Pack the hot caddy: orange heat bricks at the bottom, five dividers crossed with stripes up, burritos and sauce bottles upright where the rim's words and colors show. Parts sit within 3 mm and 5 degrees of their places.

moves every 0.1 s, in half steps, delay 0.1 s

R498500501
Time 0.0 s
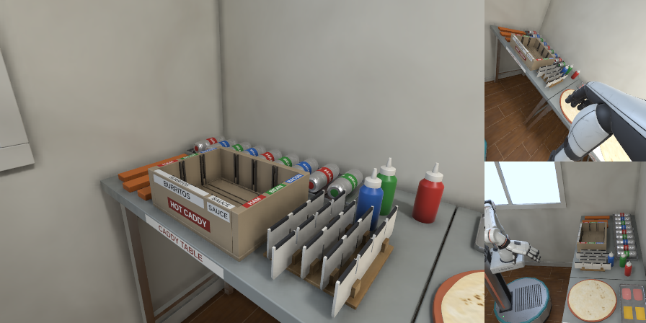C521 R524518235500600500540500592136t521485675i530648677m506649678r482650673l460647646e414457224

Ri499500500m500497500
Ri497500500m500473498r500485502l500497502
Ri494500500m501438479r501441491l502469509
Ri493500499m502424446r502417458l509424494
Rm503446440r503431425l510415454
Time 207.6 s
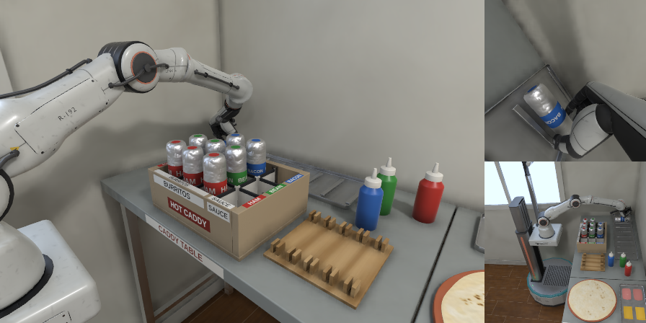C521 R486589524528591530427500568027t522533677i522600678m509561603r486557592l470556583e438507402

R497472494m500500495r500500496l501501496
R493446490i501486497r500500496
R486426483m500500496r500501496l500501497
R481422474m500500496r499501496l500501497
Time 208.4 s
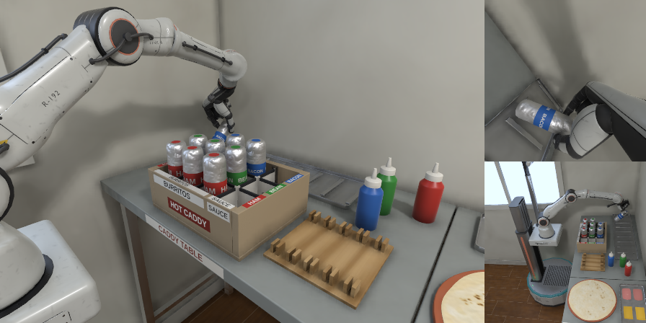C521 R480568518528591531427500568025t522533676i522599678m509561592r486558582l469558574e432492394

R485422453500506500500
R491426436500514500500m500502498r500502499
R501434421501522499500
R510446412501526499500
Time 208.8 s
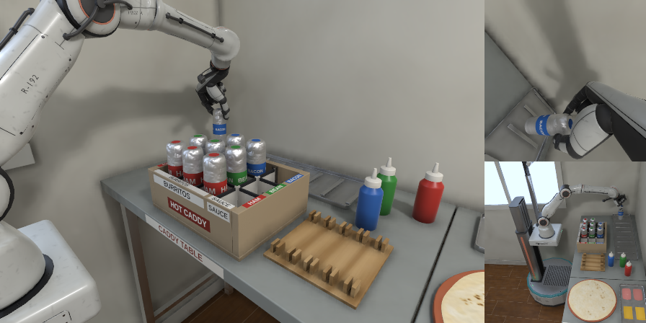C521 R477553509530591530430500572026t522534676i522599678m509563590r486560580l469559573e426479384

R514454405501528499500
R514460405501528499500
R516462404500530497500
R514466403499530496500
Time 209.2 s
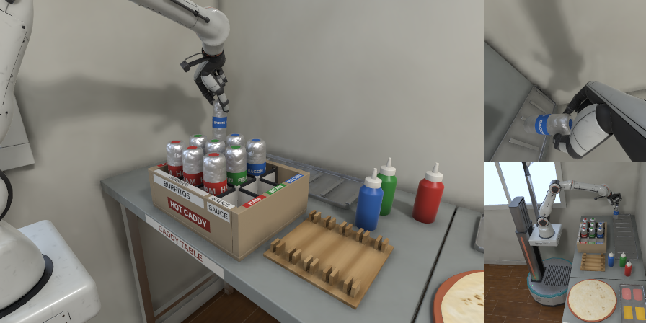C521 R480543489537589525446498584027t522534676i522599678m509564589r486560580l469559572e416466366

R510468401499530496500
R507472401499528496500
R503474400499528496500
R497478400499526496500
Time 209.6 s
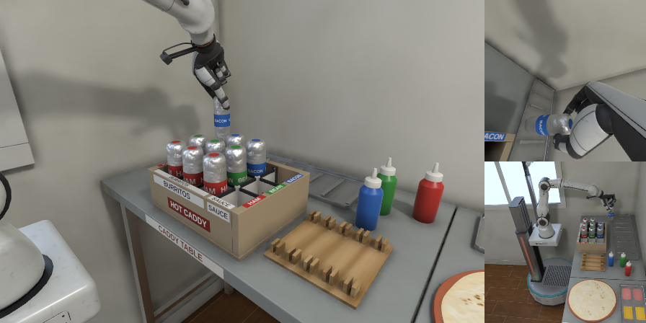C521 R483536468544588517466499594027t522534676i522599678m509564589r486560580l469559572e405459349

R492484399499524496500
R489488402497524497500
R490498423497518497500
R491504448499512499500
